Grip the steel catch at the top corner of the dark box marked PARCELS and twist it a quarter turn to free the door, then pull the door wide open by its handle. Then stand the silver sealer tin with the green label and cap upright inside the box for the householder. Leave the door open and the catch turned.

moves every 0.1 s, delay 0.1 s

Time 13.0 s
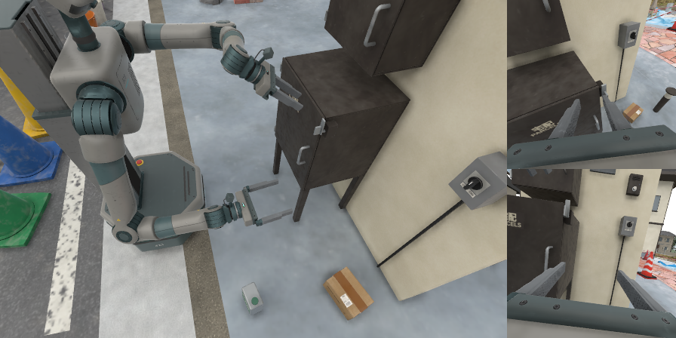C553 R529716375595500532532500405126e381729350 L541648436582557498498500400054e470630517

R479544453496499509500e479476458
R480541456496499508500
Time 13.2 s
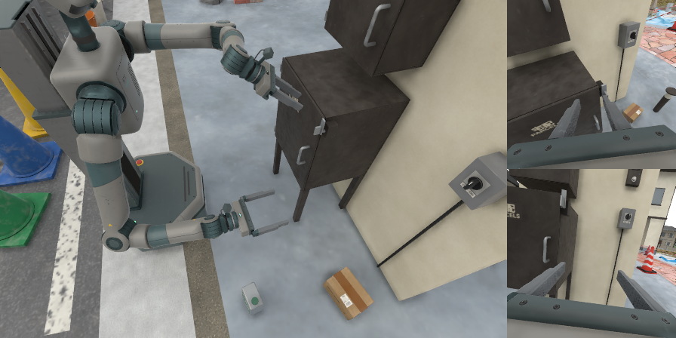C553 R526723368594505533533500406126e377724342 L541648436582557498498500400054e470630517

R482537460497499507500
R485531467497499506500
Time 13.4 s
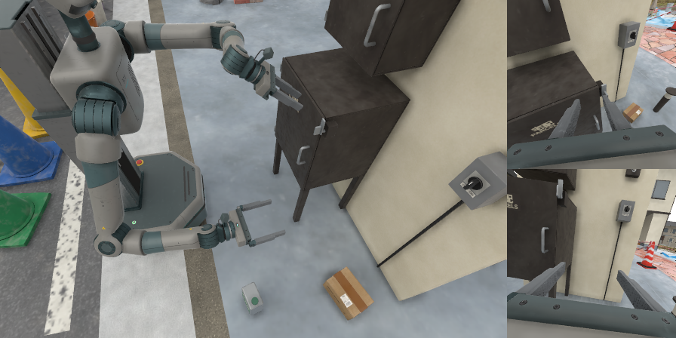C553 R524728363594509533534500406126e376723340 L541648436582557498498500400054e470630517

R488524475498499505500
R492515484
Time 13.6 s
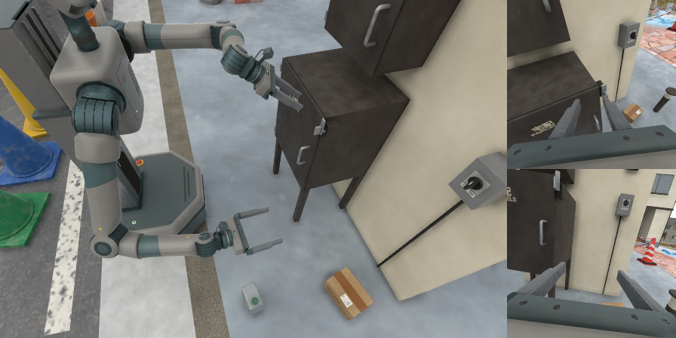C553 R521734356593513534535499406126e373722338 L541648436582557498498500400054e470630517

hold
hold
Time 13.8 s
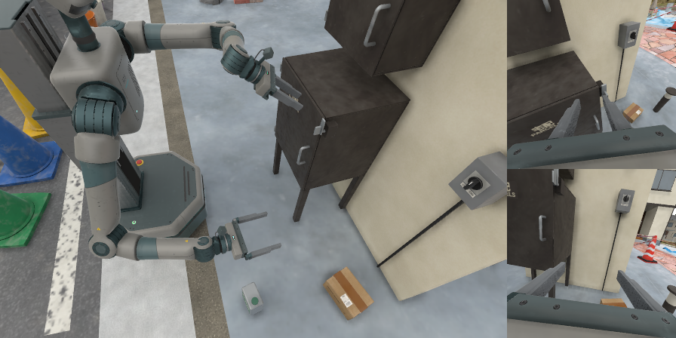C553 R520736354593514534535499406126e373722338 L541648436582557498498500400054e470630517

hold
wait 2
R499501501 L499501501
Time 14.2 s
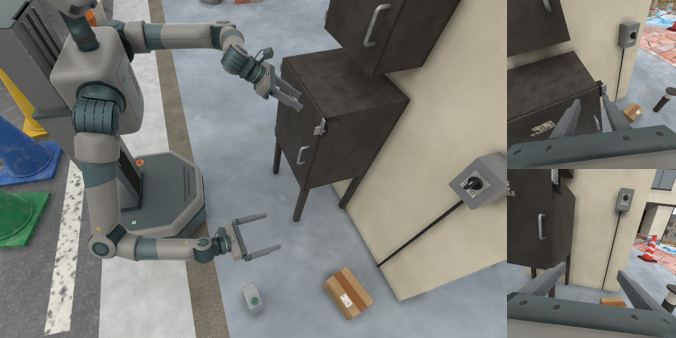C553 R520736354593515534535499406126e373721338 L542648436582557498498500400054e470630517

R499505501e501506499 L499505501e500506499
R499511501e501512499 L499511501e500512499
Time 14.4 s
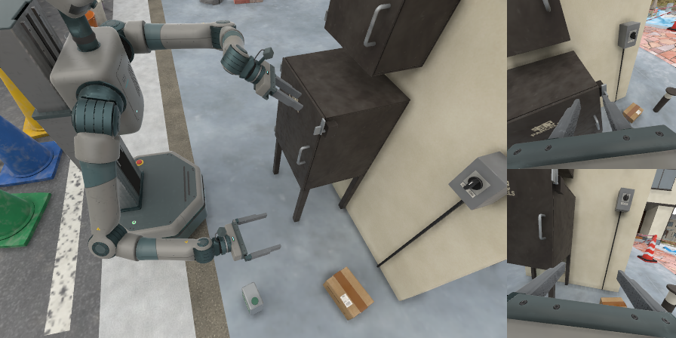C553 R520737354593515534535499406126e373722338 L541648436582557498498500400054e470630518

R500516500e501519498 L499517501e500519499
R500522500e501524499 L499522501e500524499
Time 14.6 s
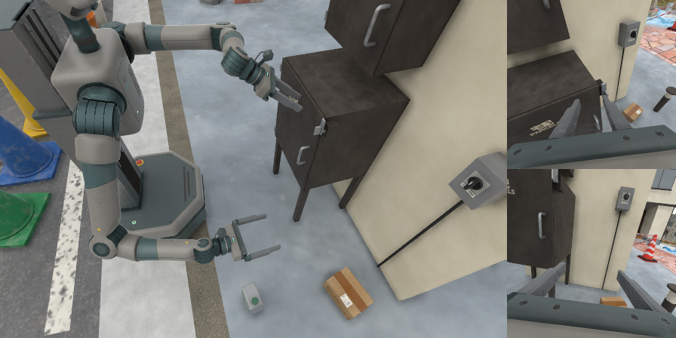C553 R520740354593515534535499406126e373724338 L542651436582558498498500400054e470633518

R500527500e501529502 L499527501e500529499
R499532501e502532505 L499532501e500533500
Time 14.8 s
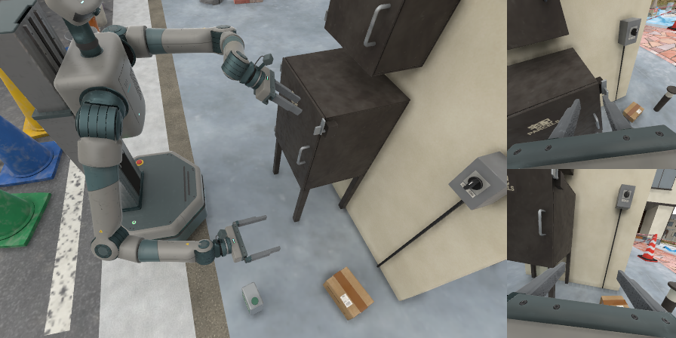C553 R520744354593515534535499406126e373728338 L541655436582558498498500400054e470637518

R499533501e501532505 L499533501e500533500
R499531501e501531503 L499531501e500532499
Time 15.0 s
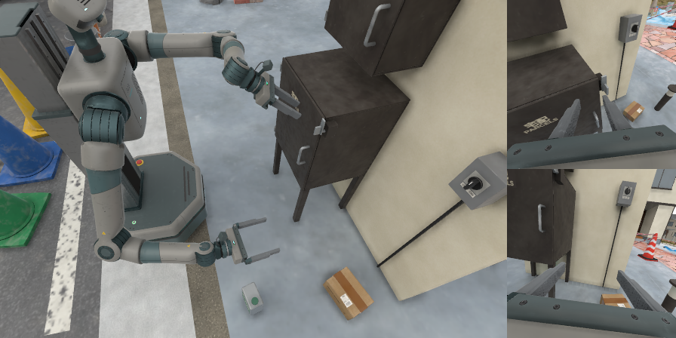C553 R520749354593515534535499406126e373734339 L542661436582558498498500400054e470642518

R499530500e501530502 L499530501e500531499
R499527500e501529500 L499528500e500529499
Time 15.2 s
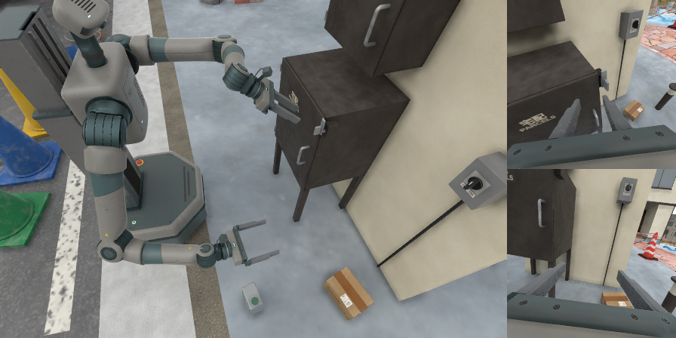C553 R520754354593514534535499406126e373738339 L542665436582557498498500400054e470647518

R500528500e501529500 L499528500e500529499
R500526500e501529499 L499527500e500528499
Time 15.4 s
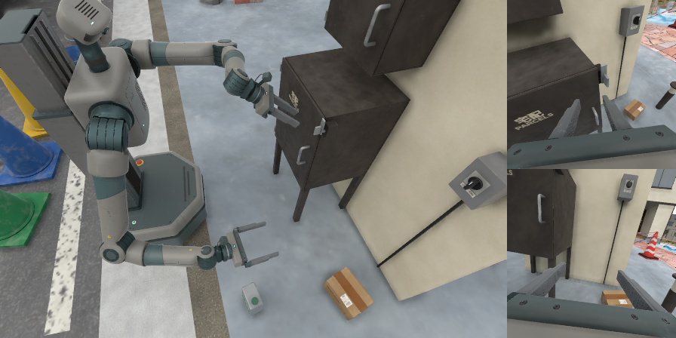C553 R520759354593514534535500406126e373743339 L542670436582557498498500400054e470651518

R500527500e501529499 L499527501e500530499
R499528500e501530500 L499528501e500530499
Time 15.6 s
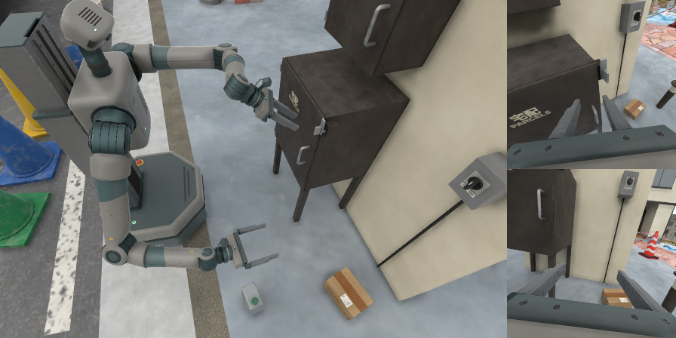C553 R520763354593514534535499406126e373747339 L542675436582557498498500400054e470656518

R499528500e501530500 L499528501e500530499
R499529501e501530501 L499529501e500531499
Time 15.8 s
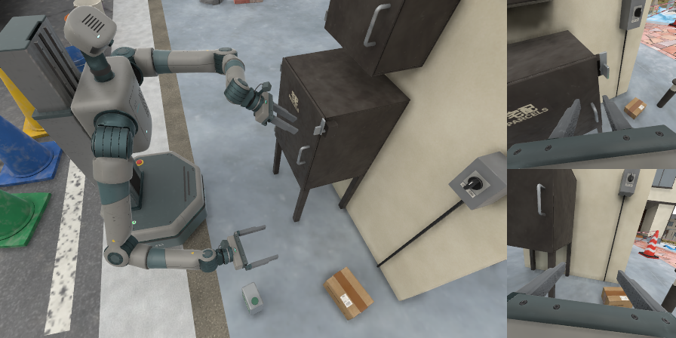C553 R520768354593515534535499406126e373752339 L542679436582557498498500400054e470661518

R500527501e501529500 L499527501e500530499
R500528501e501529501 L499528501e500530499
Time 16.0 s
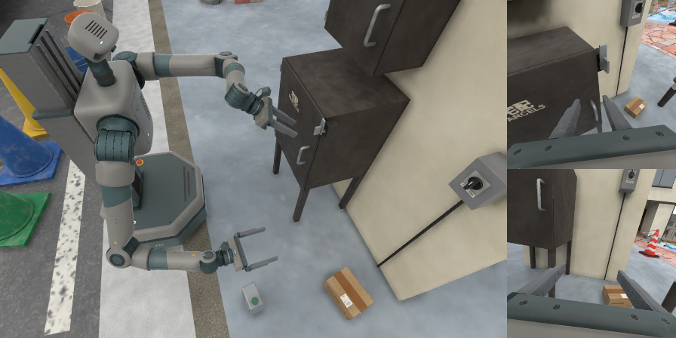C553 R520772354593515534535499406126e373756339 L542684436582557498498500400054e470665518

R500527500e501529500 L499527500e500529499
R499527500e501529500 L499528500e500529499
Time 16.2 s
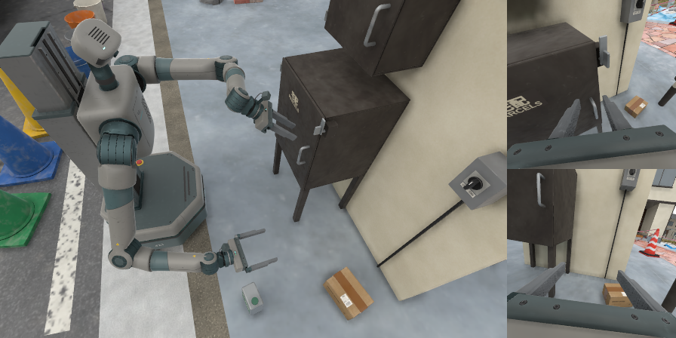C553 R520776354593514534535499406126e373759339 L542687436582557498498500400054e470668518

R499527500e500529500 L499528500e500529499
R499527500e500529500 L499528501e500529499
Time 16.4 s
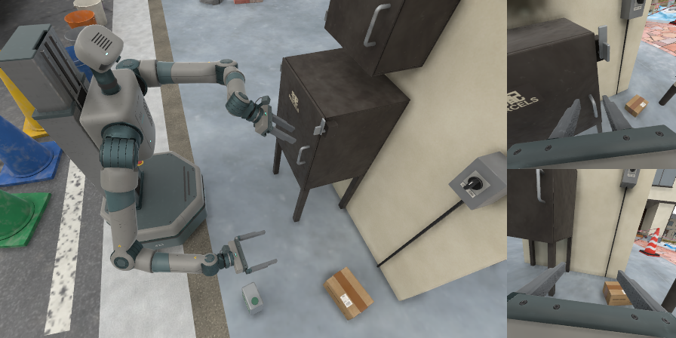C553 R520781354593514534535499406126e373765339 L542693436582557498498500400054e470674518

R500527500e501529500 L499527501e500529499
R500528501e501529500 L499527501e500530499
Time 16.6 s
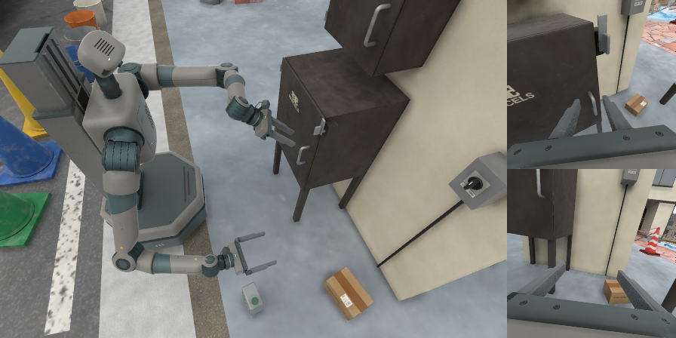C553 R520786354593515534535499406126e373770339 L542697436582557498498500400054e470679518

R500528501e501529500 L499527501e500530499
R499527501e500529500 L499527501e500529499
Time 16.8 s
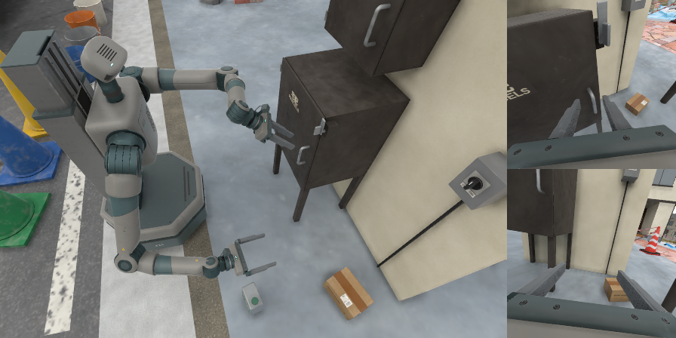C553 R520790354593515534535499406126e373774339 L542702436582557498498500400054e470683518

R499527500e500529500 L499528500e500529499
R499527500e500529500 L499527500e500529499
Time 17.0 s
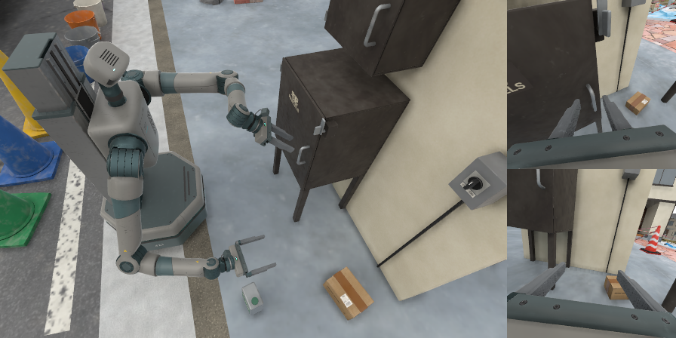C553 R520794354593515534535499406126e373777339 L541705436582558498498500400054e470686518

R500525500e501528498 L499526500e500528499
R500522500e500526495 L499522501e500526499
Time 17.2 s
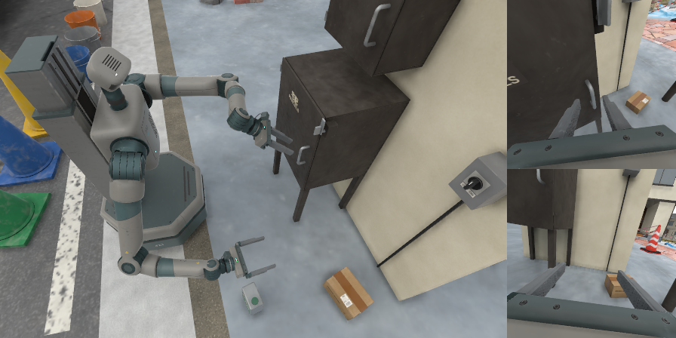C553 R520799354593515534535499406126e373783339 L541711436582557498498500400054e470692518

R500516500e500521495 L499516501e500521499
R499510500e500514496 L499510501
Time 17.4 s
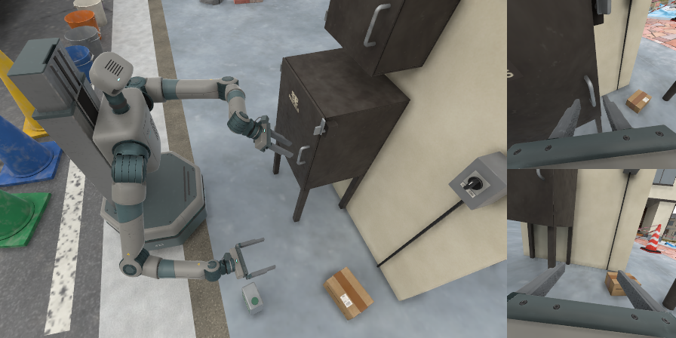C553 R520802354593515534535499406126e373785339 L541713436582558498498500400054e470694518

Re500507499
hold
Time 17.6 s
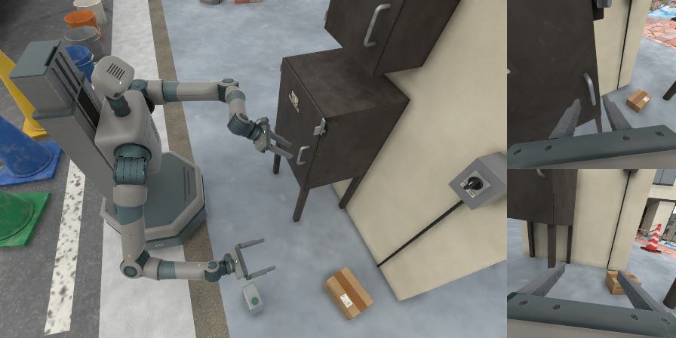C553 R520804354593515534535499406126e373789338 L541715436582557498498500400054e470697517

hold
L504503500500500500497
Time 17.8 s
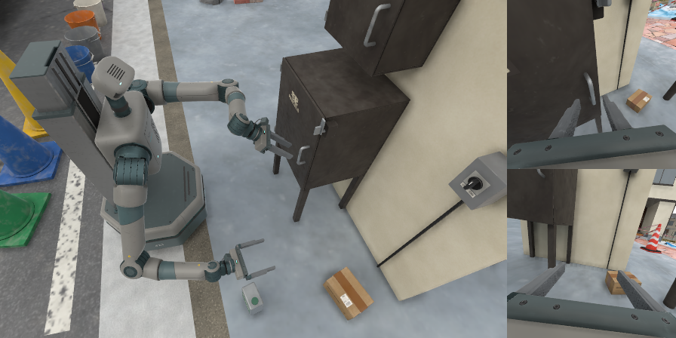C553 R520804354593515534535499406126e373789338 L541715436582557498498500400054e470697517

L510507500500500500492
R500499501 L517511500
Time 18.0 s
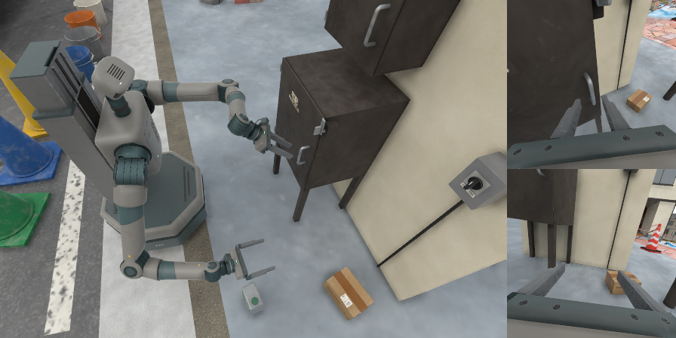C553 R520804354593515534535499406126e373789338 L542716436582558498498500400046e470698517

L521515499499500500493
L524517500
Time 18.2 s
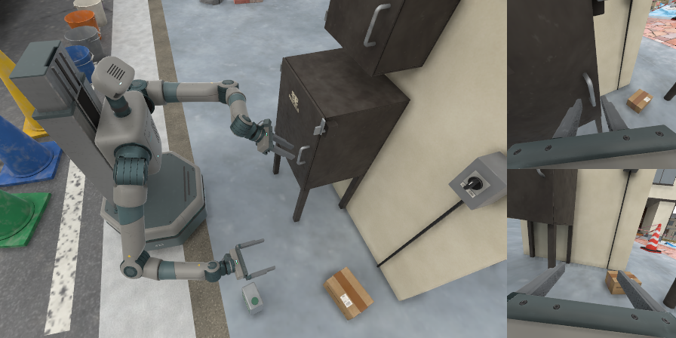C553 R520804354593515534535499406126e373789338 L546718436582558498498500400039e470699517

L525518499499500499495
L523516499500500499500
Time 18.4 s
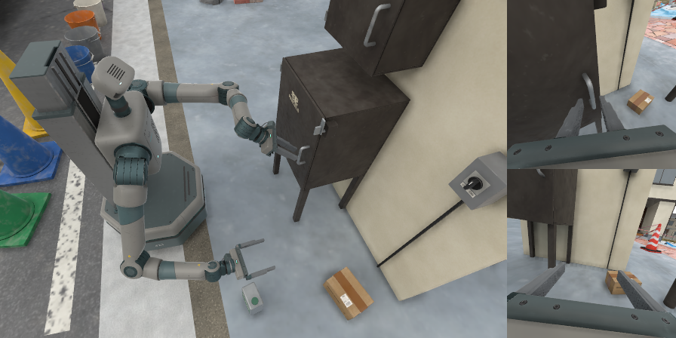C553 R520804354593515534535499406126e373789338 L549720435582558498498500400034e470700516

L519513499500500499497
L515509500
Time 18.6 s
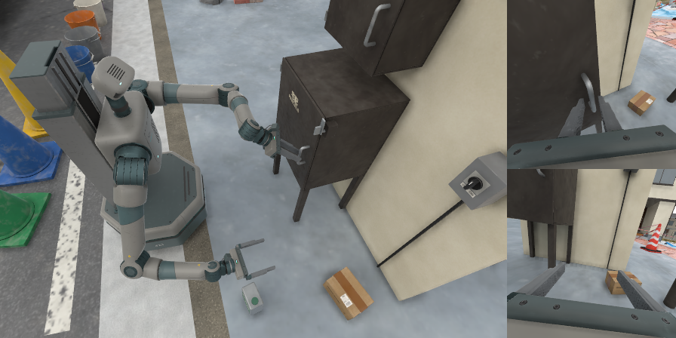C553 R520804354593515534535499406126e373789338 L553724435582557498498500400031e470702515

L510507501
L506504501
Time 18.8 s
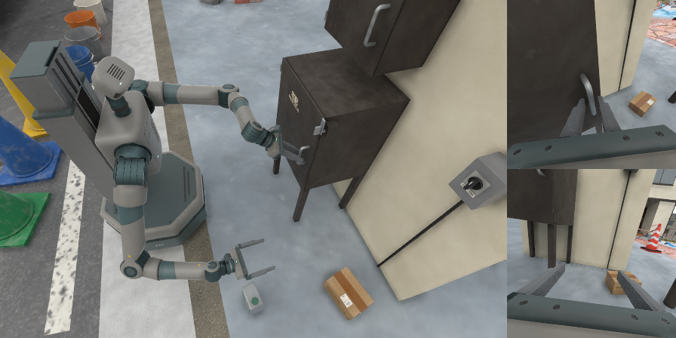C553 R520804354593515534535499406126e373789338 L555725435582557498498500400031e470703514

hold
hold
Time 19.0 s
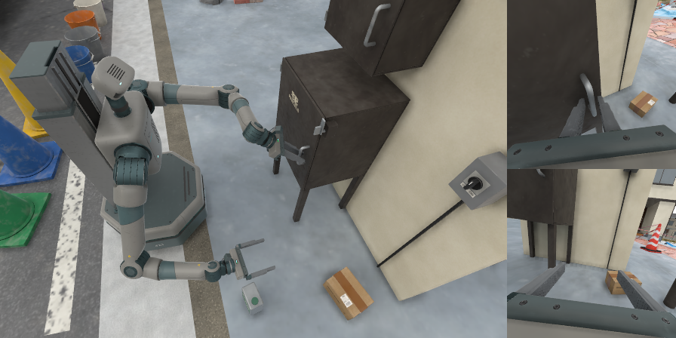C553 R520804354593515534535499406126e373789338 L556726435582557498498500400031e470703514

L499499500500500500469
hold
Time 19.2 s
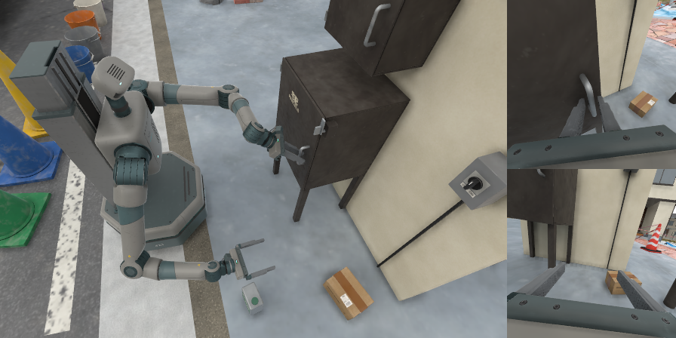C553 R520804354593515534535499406126e373789338 L556726435582557498498500400031e470703514

L499499501
hold
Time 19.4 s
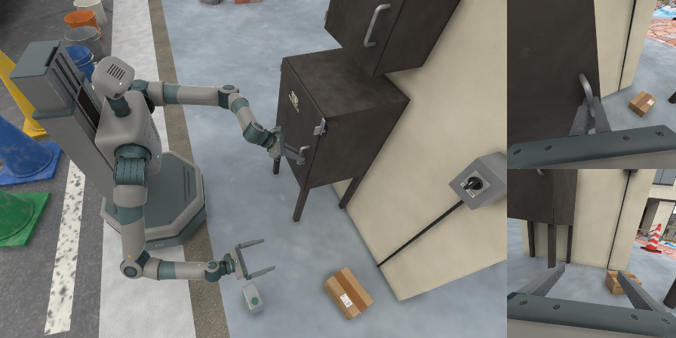C553 R520804354593515534535499406126e373789338 L556726435582557498498500400012e470703513

hold
L499499502
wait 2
R492501495500500501500 L495499501500501500500
R483504489499500502500 L489499500500503500500
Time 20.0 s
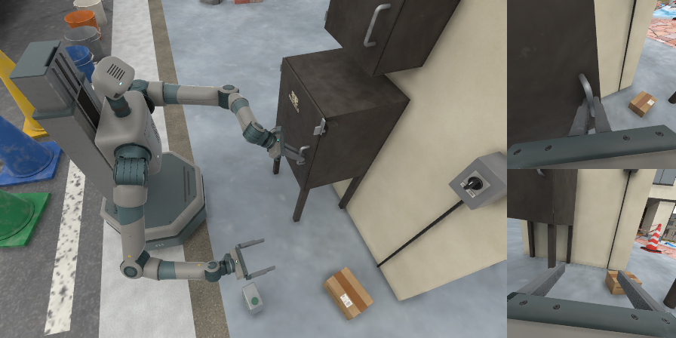C553 R520804354593515534535499406126e373789338 L556726435582557498498500400012e470703514

R471508481498500503500 L478499499500507500500
R462511476498500504500 L468499497500510500500
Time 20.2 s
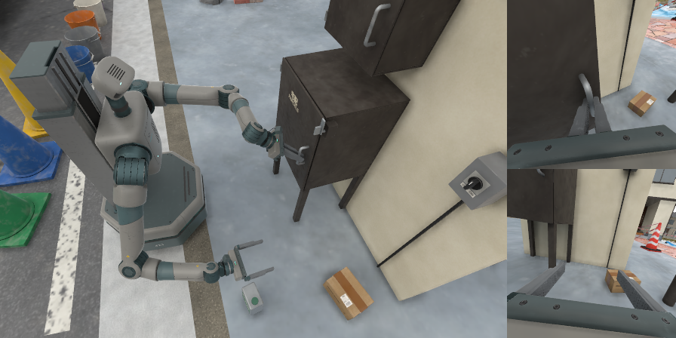C553 R516805352593516534535500406126e369788337 L554726434582557496496500400012e470703515

R453514470498499505500 L456499497500514500500
R447516466498499506500 L447499497500516500500
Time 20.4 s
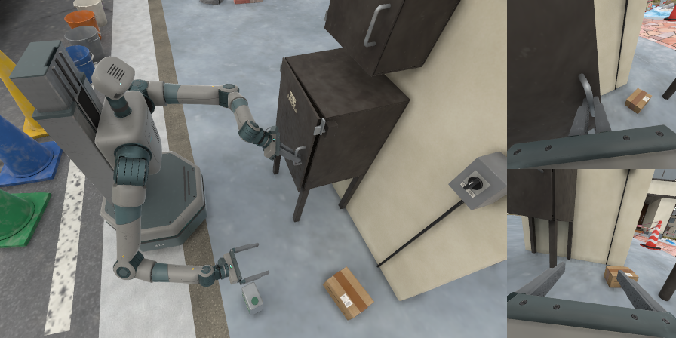C553 R509807347592519534535499406126e364786336 L548726433582557491489500401012e469705519

R444518463497499507500 L441499499500519500500
R443519462497499508500 L436499502500520500500
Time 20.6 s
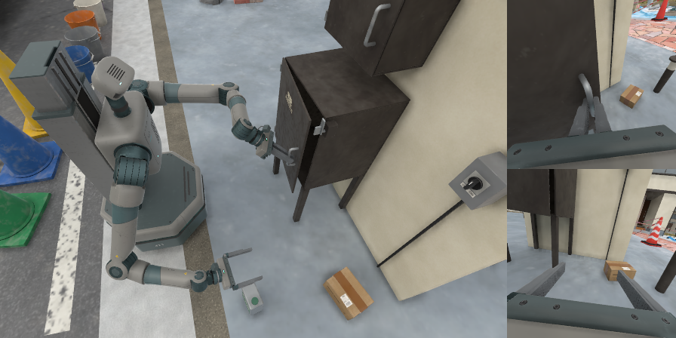C553 R501810342591523534535500406126e357784335 L539726432580557483480500402012e469706525

R445521461496499508500 L433499505500521500500e492507548
R447523459497499508500 L432499509500522500500e490505549
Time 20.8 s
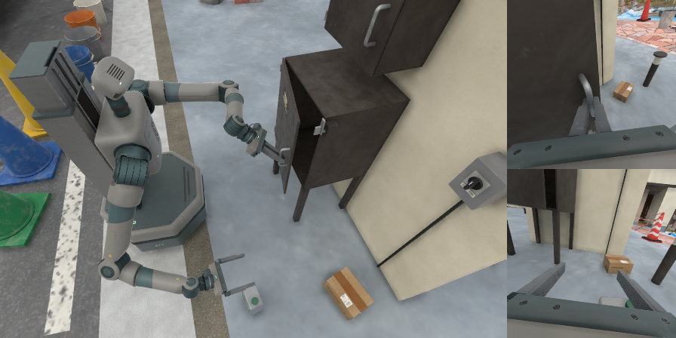C553 R492814336590528535536499407126e351780334 L529726432578557474469500405012e468707532

R450526457496499509500 L432499513500522500500
R455528455496498510500 L432499516500522500500
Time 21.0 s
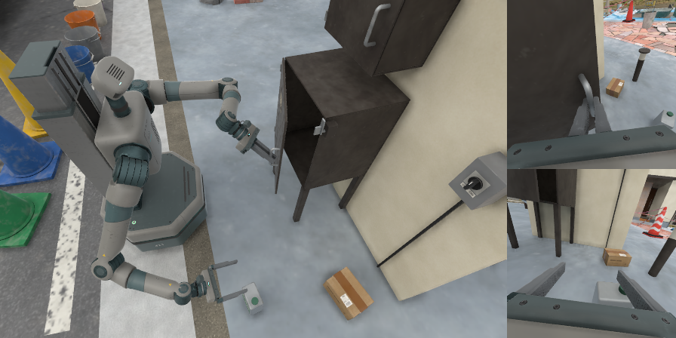C553 R486817331589531535537499407126e348779334 L521726433575557467460500408012e467708535

R463533454495498512500 L433499520500522500500
R473536452495498514500 L434499524500522500500
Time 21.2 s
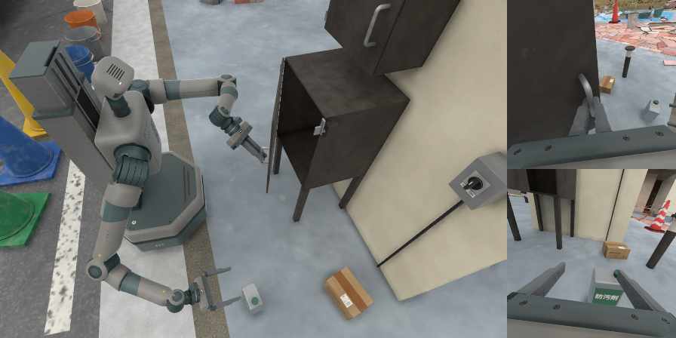C553 R478823322586538535538499407126e345775331 L508726435570557456447500415012e464709547

R484538454494498515500 L436499528500522500500e476502558
R494537457494498514500 L437499531500522500500
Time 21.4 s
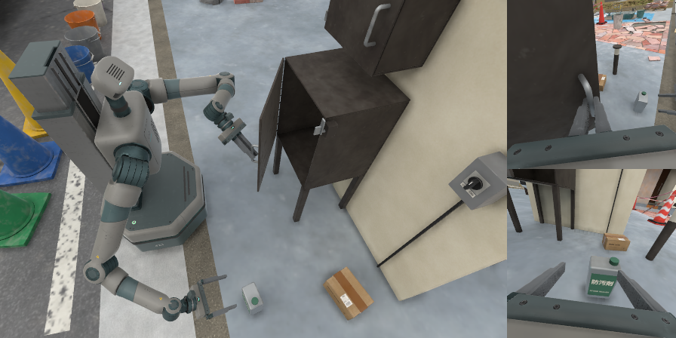C553 R475827316583543535539500408126e345774330 L500726437565557450440500420012e462710551

R502532465495498512500 L439499534500521500500
R506526473496499510500 L441499538501521500500
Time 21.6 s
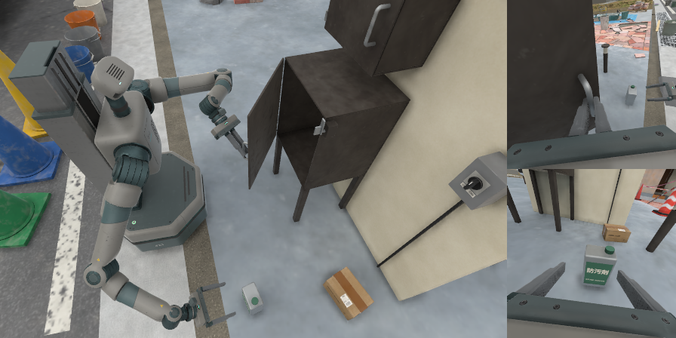C553 R474834308578552534540500408126e351771323 L488726443557557441428500430012e456710564

R505516483497499507500 L443499541500521500500
R503508491 L445499544500521500500e450496567
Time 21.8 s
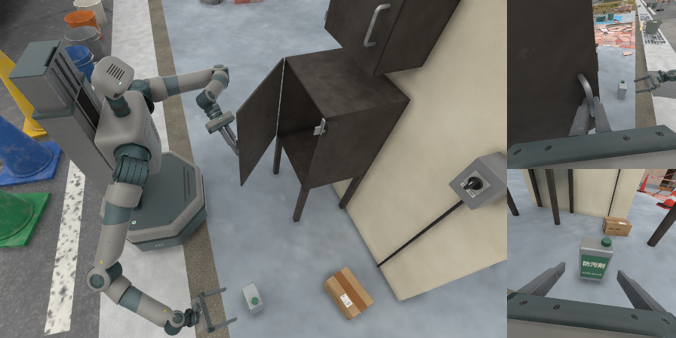C553 R475838305576556534541500409126e355770320 L479726448550557435421500439012e450710574

L448499547500521500500e442492570
R500500499 L450499549500521500500
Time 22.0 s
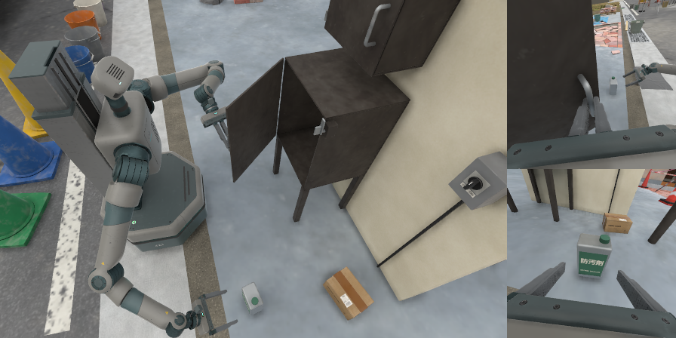C553 R475839304575557534541500409126e356769320 L471726455542557429414500449012e442710584

L453500552500521500500
L455500555500521500500
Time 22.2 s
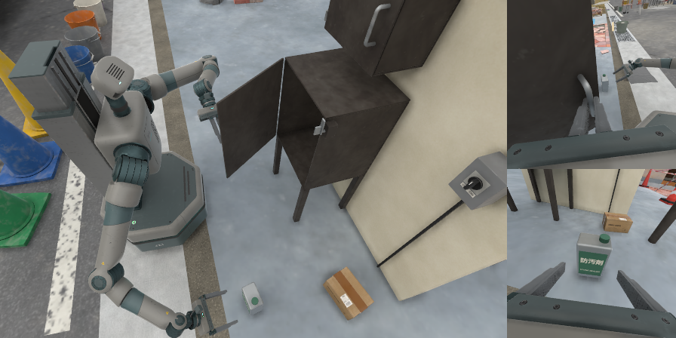C553 R475839304575557534541500409126e356769320 L463726462533557425408500460012e432708595

L459500557500521500500
L462500559500520500500
